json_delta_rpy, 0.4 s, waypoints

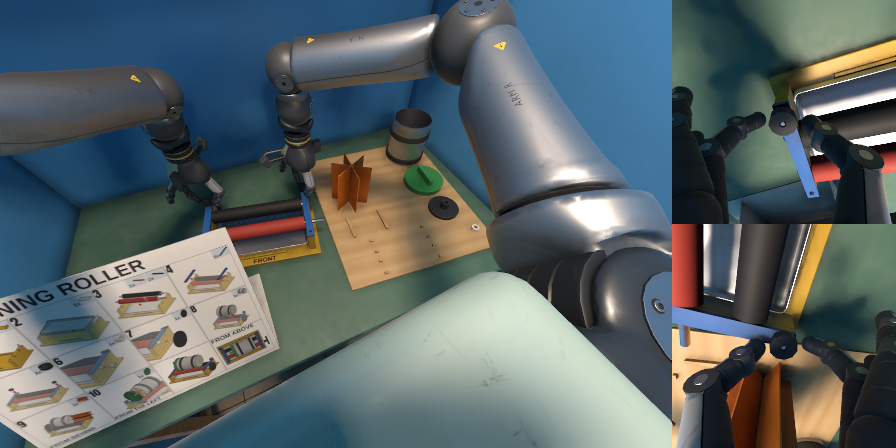R 605 -173 921, 4 2 -100, 100 9 4, 35, tips 0 -28 145, 23 88 140, 0 25 146, -23 88 140. L 671 78 920, 3 5 -100, -60 -80 -6, 34, tips 0 26 145, 23 -88 140, 0 -25 146, -23 -88 140. Base. Head -27 54. Camera 122 -34 1414, 53 -27 -81, -45 -89 0

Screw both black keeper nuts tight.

{"right": {"position": {"x": 0.0, "y": 1.2, "z": 1.0}, "rotation": {"roll": 0.2, "pitch": -0.3, "yaw": 15.7}, "thumb": {"thumb_x": 0.0, "thumb_y": 1.0, "thumb_z": 0.0}, "index": {"index_x": 0.0, "index_y": 13.8, "index_z": -10.5}, "middle": {"middle_x": 0.0, "middle_y": 0.1, "middle_z": 0.0}, "ring": {"ring_x": 0.0, "ring_y": 13.7, "ring_z": -10.3}}, "left": {"position": {"x": 0.0, "y": 0.6, "z": 0.3}, "rotation": {"roll": -0.2, "pitch": -0.3, "yaw": 15.9}, "grip": 0.28, "thumb": {"thumb_x": 0.0, "thumb_y": 0.5, "thumb_z": -0.1}, "index": {"index_x": 0.0, "index_y": -14.3, "index_z": -10.0}, "middle": {"middle_x": 0.0, "middle_y": -1.2, "middle_z": -0.3}, "ring": {"ring_x": 0.0, "ring_y": -13.8, "ring_z": -10.5}}, "base": {"forward": 0.0, "left": -0.2, "turn_left": 0.0}}
